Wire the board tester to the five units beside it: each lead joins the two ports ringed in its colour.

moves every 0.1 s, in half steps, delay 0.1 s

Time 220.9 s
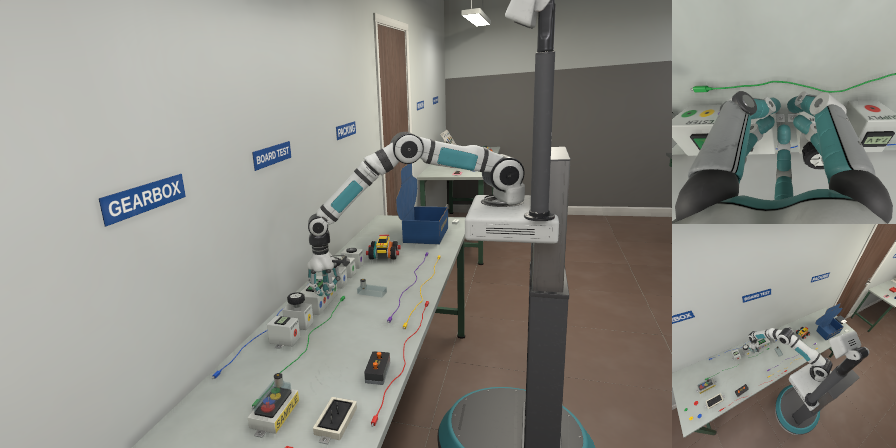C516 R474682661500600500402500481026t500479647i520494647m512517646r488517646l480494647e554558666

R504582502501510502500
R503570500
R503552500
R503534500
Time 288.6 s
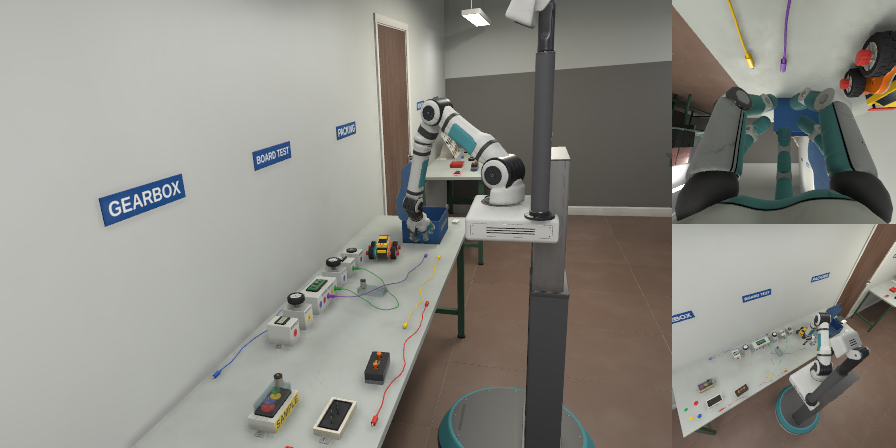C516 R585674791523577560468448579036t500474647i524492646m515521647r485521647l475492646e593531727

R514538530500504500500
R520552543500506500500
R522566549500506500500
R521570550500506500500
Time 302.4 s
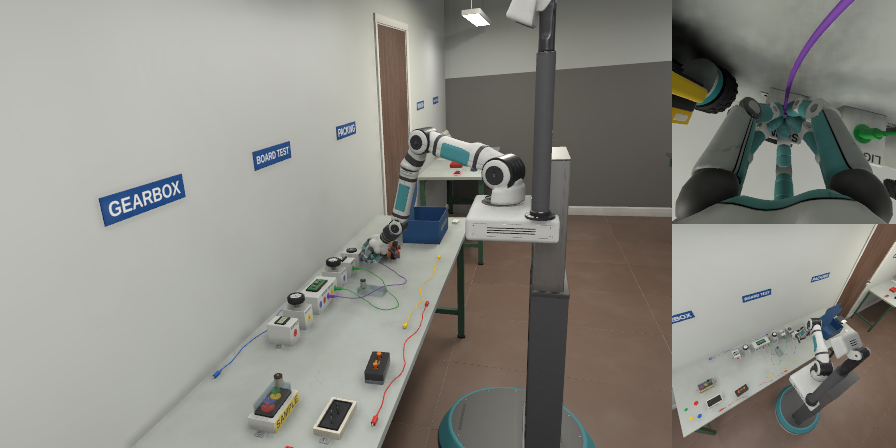C516 R518695788442569542420460455006t500486646i515497647m507507644r494508645l493495644e581558734

R503492500t500488501i509495500m508513503r491513502l484497503
R507492496i509495500m506510502
R511490494r496506501
R509486495i502500500
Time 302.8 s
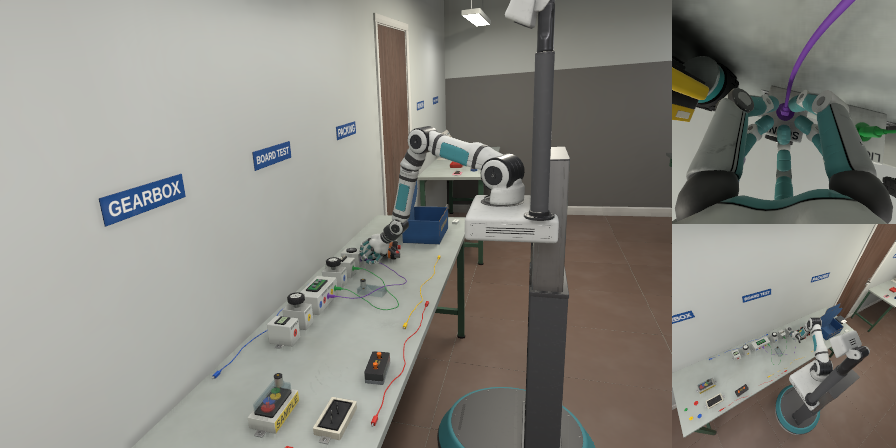C516 R519694788441569542421460454034t500474647i524492646m514520646r486520646l477493647e582556734

R507480496
R512470495
R515458490
R521442478500498500500
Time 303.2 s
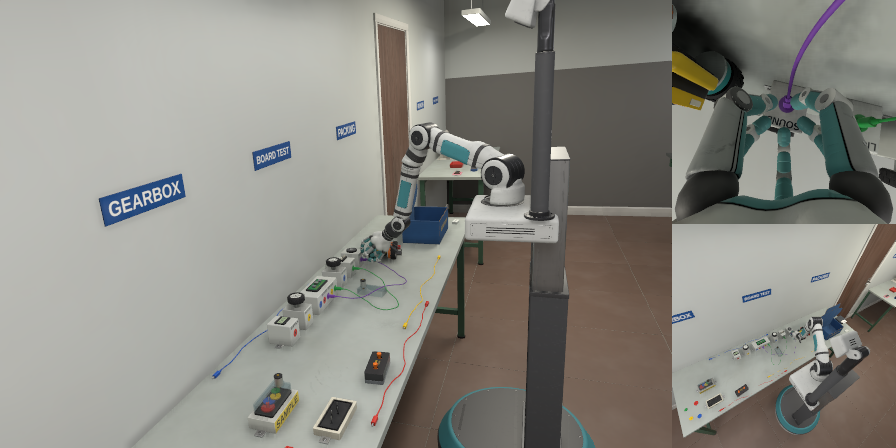C516 R521689787441569543421460454036t500474647i525492646m515521646r484521647l476492647e584550732

R526430463500494500500
R528438440498486501500
R526456421496480501500
R523476411494474499500
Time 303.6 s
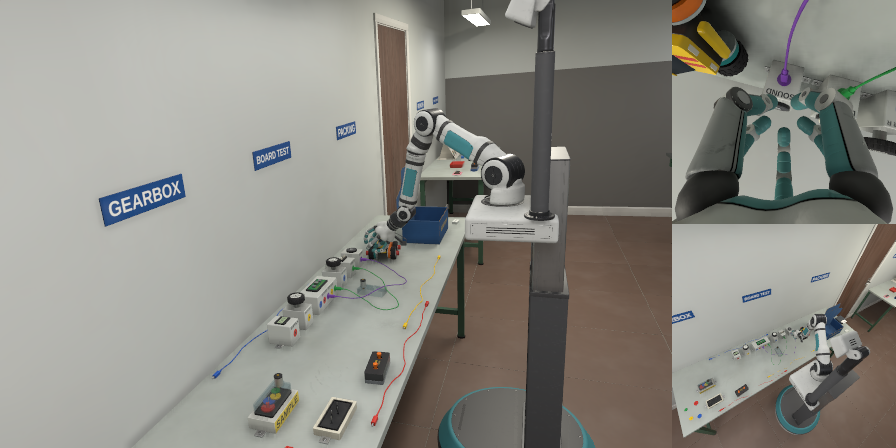C516 R527676776438569537424459449036t500474647i525492646m515521646r484521647l476492647e589535727

R520490405494470499500
R519498404494468499500
R520500405494468499500
R519498409494466499500
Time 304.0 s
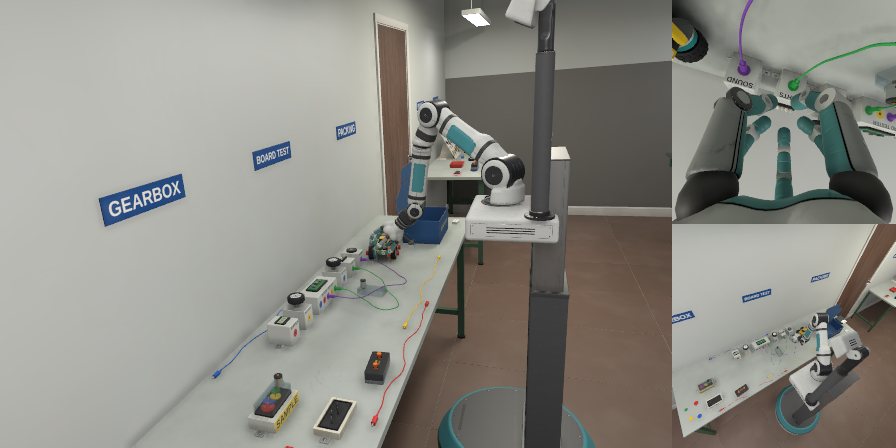C516 R531674755432570520437458435036t500474647i525492646m515521646r484521647l476492647e590531724

R517500411493464498500
R517500414493464498500
R515498418493466498500
R516498419495466497500
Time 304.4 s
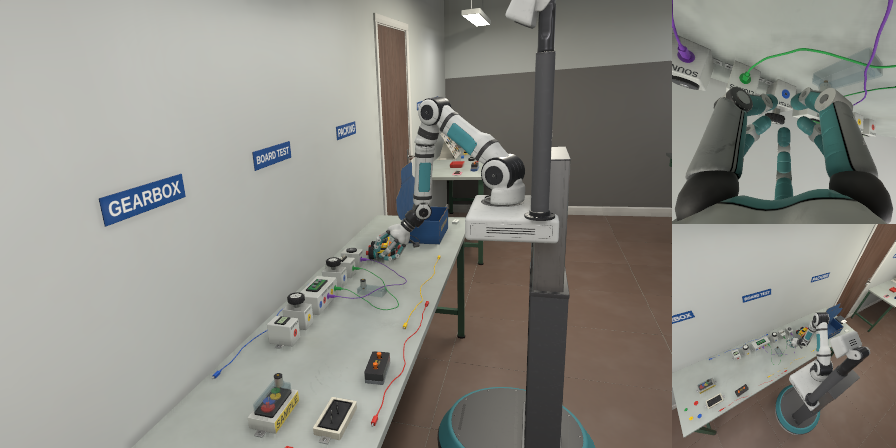C516 R535674735431572499455456423036t500474647i525492646m515521646r484521647l476492647e591528722

R515498420495464497500
R515498420495464497500
R515498420495466497500
R515498420495466497500
